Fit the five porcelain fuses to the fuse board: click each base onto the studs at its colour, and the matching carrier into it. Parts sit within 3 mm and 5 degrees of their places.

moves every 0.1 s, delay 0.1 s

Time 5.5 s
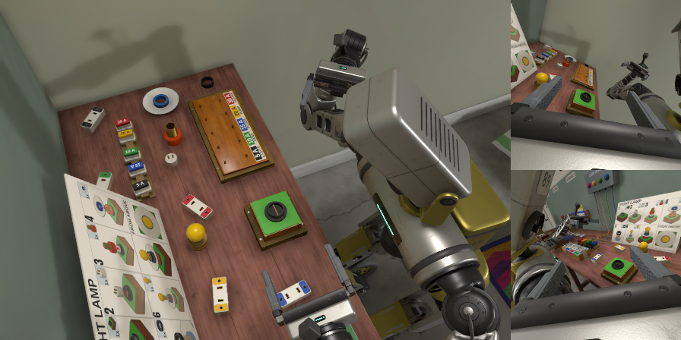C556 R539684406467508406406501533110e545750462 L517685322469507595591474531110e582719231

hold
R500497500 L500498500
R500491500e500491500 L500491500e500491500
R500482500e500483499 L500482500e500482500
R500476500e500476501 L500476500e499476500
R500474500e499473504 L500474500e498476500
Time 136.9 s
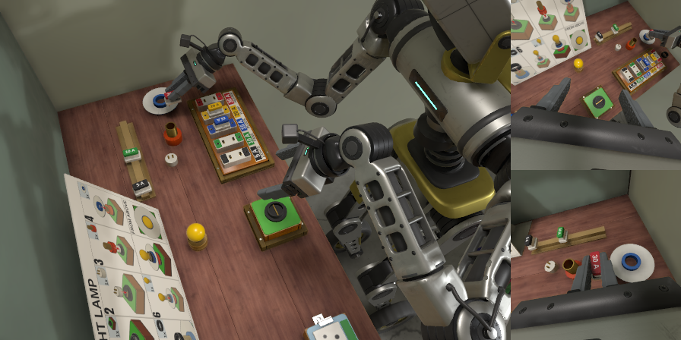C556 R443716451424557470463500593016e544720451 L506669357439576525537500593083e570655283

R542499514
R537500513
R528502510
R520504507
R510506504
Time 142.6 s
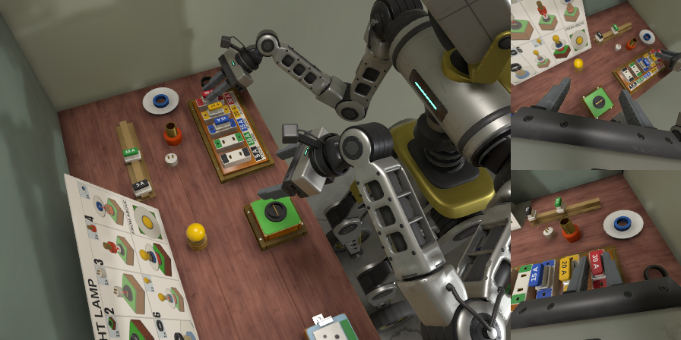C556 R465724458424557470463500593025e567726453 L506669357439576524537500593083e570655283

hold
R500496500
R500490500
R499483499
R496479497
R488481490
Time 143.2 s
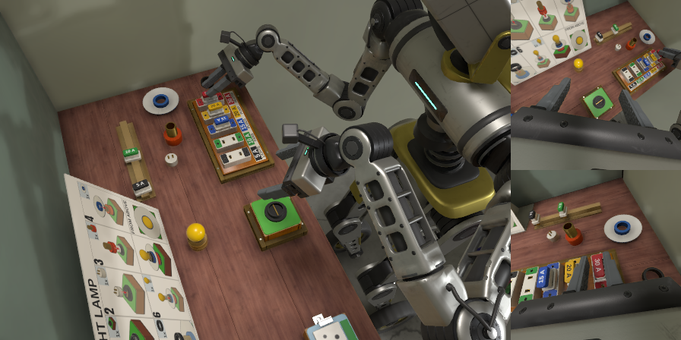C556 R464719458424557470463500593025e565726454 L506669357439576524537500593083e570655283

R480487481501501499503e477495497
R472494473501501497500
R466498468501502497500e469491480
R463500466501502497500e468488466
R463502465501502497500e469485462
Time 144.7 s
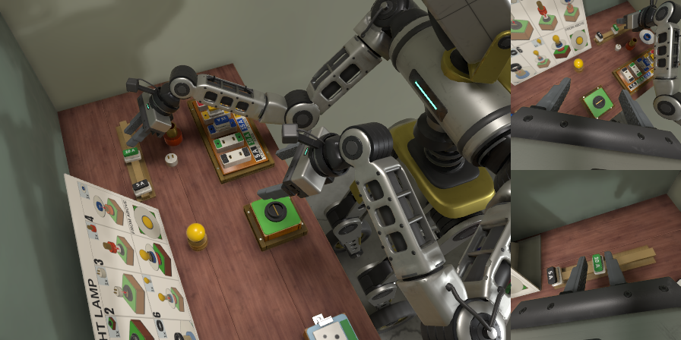C556 R419718414430568478469500595031e526703425 L506669357439576524537500593083e570655283

R500506500
hold
hold
hold
R497505499
R495511498
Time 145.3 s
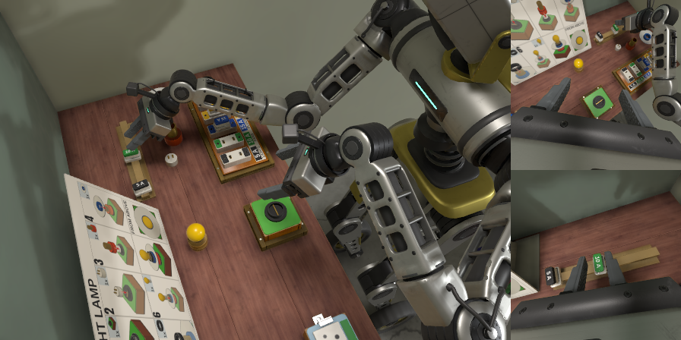C556 R419720414430568478470500595031e526702424 L506669357439576524537500593083e570655283

R495517498
R495521499
R497520500
R498514500
R500507499
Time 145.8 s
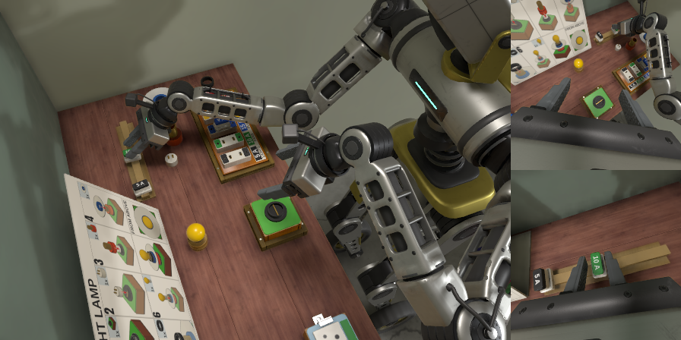C556 R416729413430568478470500595031e526702425 L506669357439576524537500593083e570655283

hold
hold
R500500500500501500470
hold
R500500500500500500500
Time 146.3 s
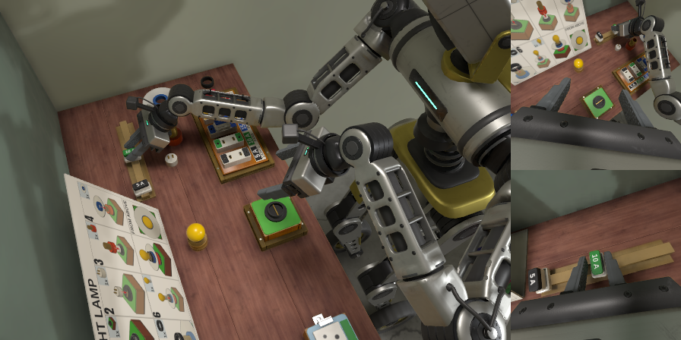C556 R416731413430568478470500595016e526703425 L506669357439576524537500593083e570655283

hold
hold
hold
Re499502505
Re499504512
Re498505516
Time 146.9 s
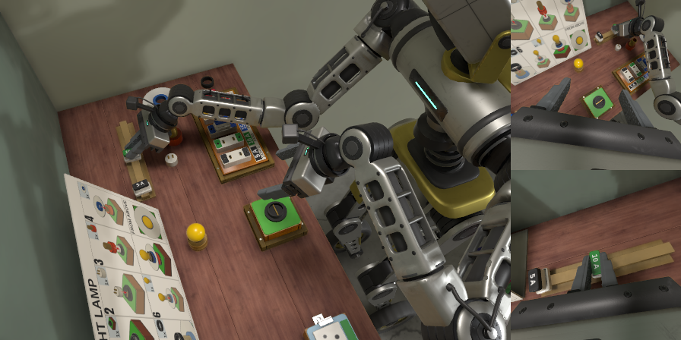C556 R416731413430568478470500595016e526703426 L506669356439576524537500593083e570655283

Re498505518
Re497504518
R500497500e497502514
R500492500e497500509
R501485500e497498504
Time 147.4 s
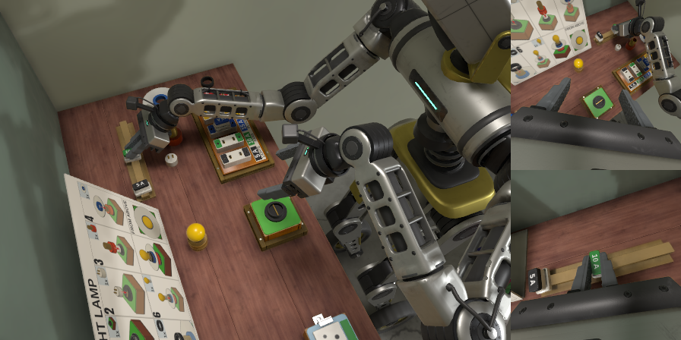C556 R416730413430568478470500595016e525705434 L506669357439576524537500593083e570655283

R502478500e497497501
R510477501
R521480503500499500500
R533486504
R543491506500498500500
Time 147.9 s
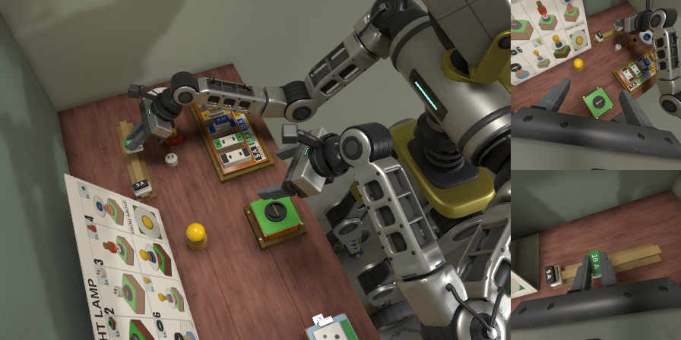C556 R421720413430568478470500595016e527707436 L506669357439576524537500593083e570655283

R549495507e533525506
R551498507500498499500e535523507
R551499506500498499500e536520506
R551499506500498500500e537518506
R551499506500498500500e538516506
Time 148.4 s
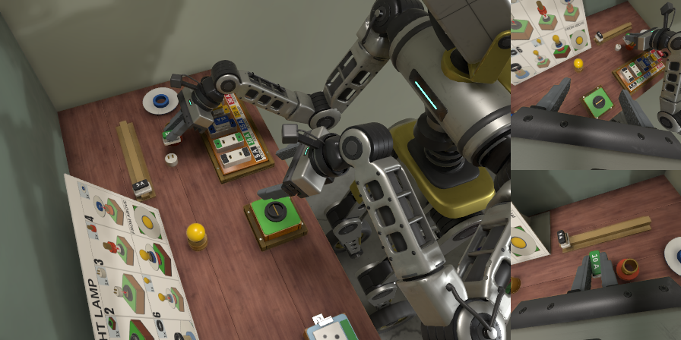C556 R446717417431568476467500594016e544719438 L506669357439576525537500593083e570655283

R551499507500498499500e538513506
R548500506500498499500e537510506
R543501505500498500500e535508506
R534502504500498500500e530505505
R525503503e523503504
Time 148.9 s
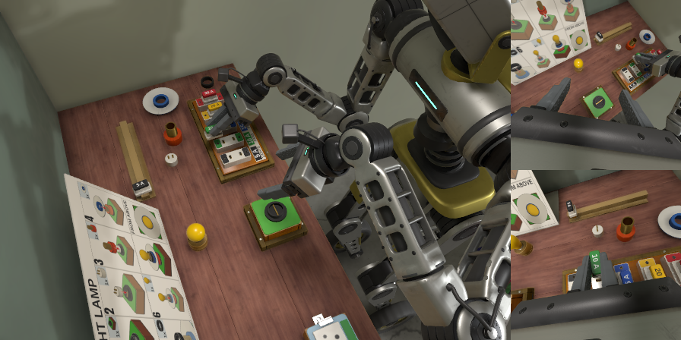C556 R472716421432568473464500593016e564726442 L506669357439576525537500593083e570655283

R514505502
R505507501
R501505500
R500503500
R500501500
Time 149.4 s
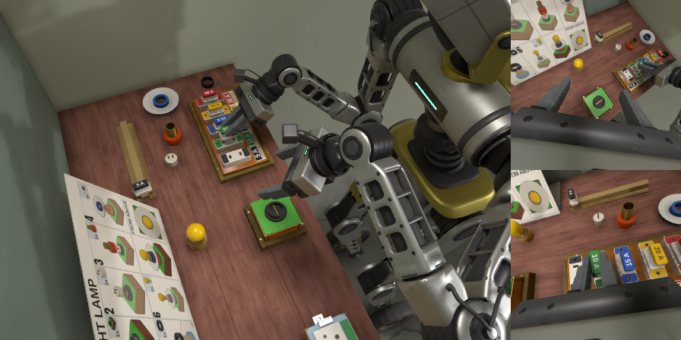C556 R480719422432568473463500593016e572727443 L506669357439576524537500593083e570655283

hold
hold
R500502500
R500506501e504500509
R501509501e506500511
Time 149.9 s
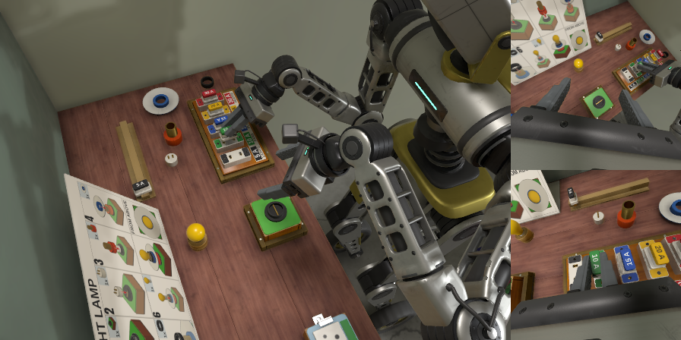C556 R480720422432568473463500593016e573727443 L506669357439576524537500593083e570655283

R501510501e507500507
R500510500
R501513501501500498500
R501513501
R501515501
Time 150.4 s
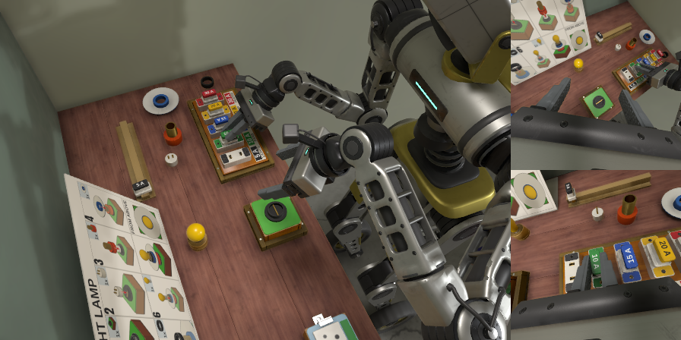C556 R480724422432568473463500593016e576727447 L506669356439576524537500593083e570655283

R501513501501500497500
hold
hold
R501508500500500499500
R501504500500500500500
R500501500
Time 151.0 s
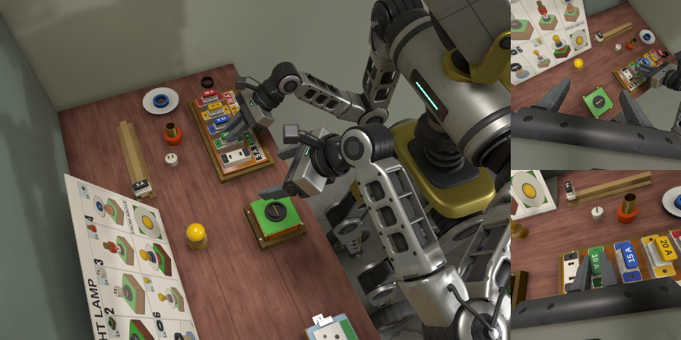C556 R480724422431567472463500593016e577727446 L506669356439576524537500593083e570655283

R500499500
R500498500
hold
hold
R501499500
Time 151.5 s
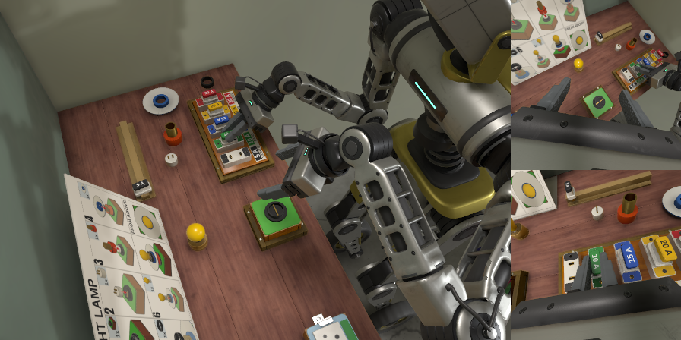C556 R480724422432568473463500593016e577727446 L506669357439576524537500593083e570655283

R501501500500500500510
R501501500500500500509
hold
hold
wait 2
R500495500
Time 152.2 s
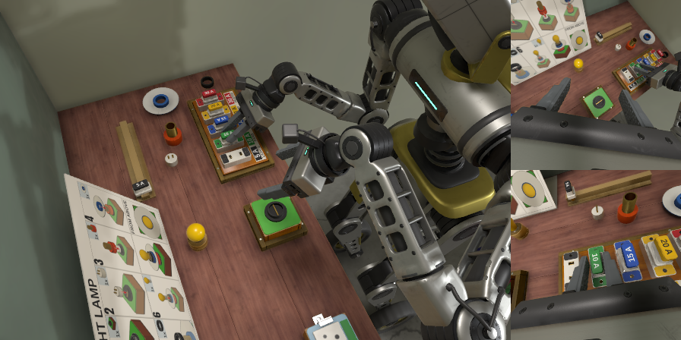C556 R480724422432568473463500593025e577727446 L506669357439576524537500593083e570655283

R499488501
R497480502
R494475504500499500500e476499493
R483474512500496500500e464496489
R472476520500493500500e453492492
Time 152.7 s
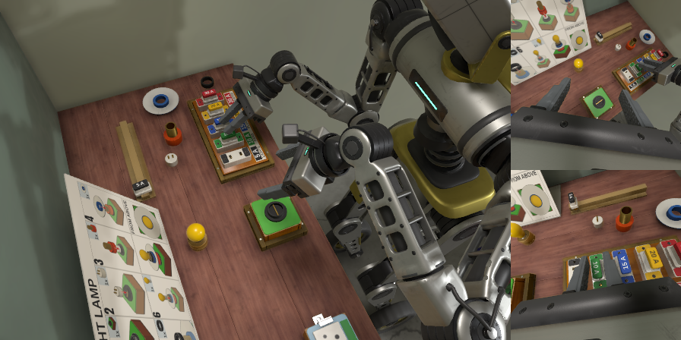C556 R478715424432567472461500592025e570727444 L506669357439576524537500593083e570655283

R465479526500491500500e448488505
R462482528500490500500e449485518
R465484527500491500500
R470487523500493500500
R479491516500495500500
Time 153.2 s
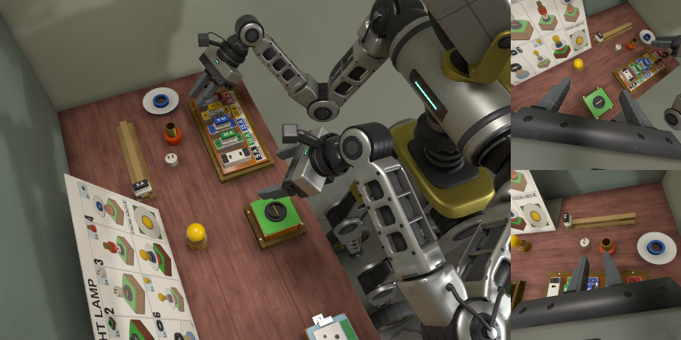C556 R459705437438568461447500585025e544720448 L506669357439576524537500593083e570655283

R488495509500497500500
R495498504
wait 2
R500500500
hold
B496500500
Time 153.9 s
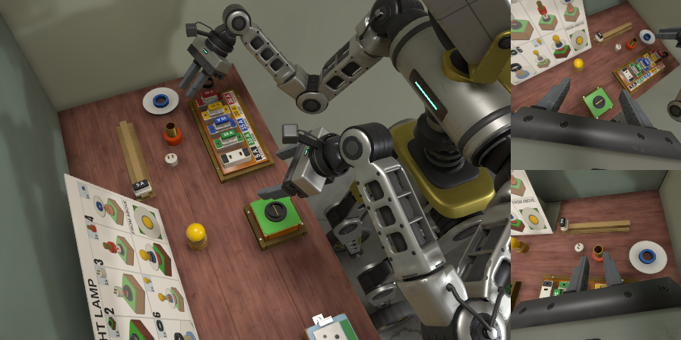C556 R454703441439568458443500582025e537716451 L506669357439576524537500593083e570655283

B485500500
B469500500
B455500501
B447500501
B446500500
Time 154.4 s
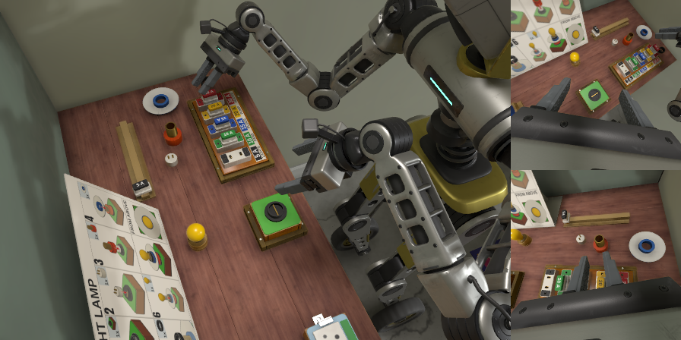C556 R465703444439568458443500582025e548716455 L517669360440576525537500593083e581655287

B451500500
B462500500
B478500500
B493500502
B501500512
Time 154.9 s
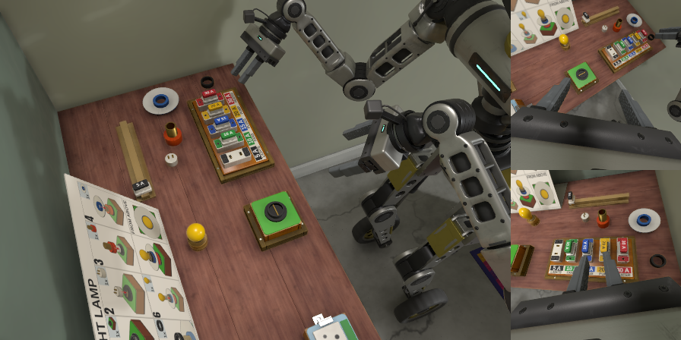C556 R487702452439567458443500582025e570716463 L539669368439575524537500593083e603655295

B502500526
R500500499 L501500499 B501500541
B500500553
R500500498 B500500563
L500500499 B499500569
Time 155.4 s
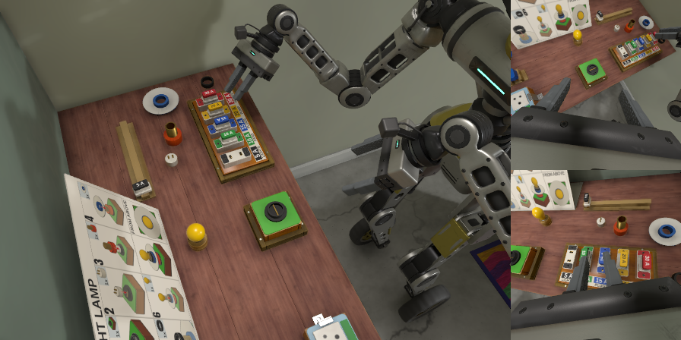C556 R483703434445568451434500575025e564716455 L544669357437576517526500597083e616655292

B499500572
B499500571
B500500567
B500500558
B500500547
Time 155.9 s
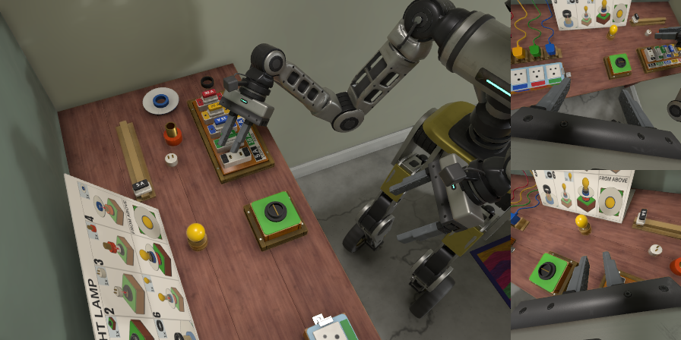C556 R483703392459568439417500556025e556716434 L562669334435576500500500600083e649655290

L500500501 B500500534
R499500501 B500500519
R499500502 L499500501
hold
hold
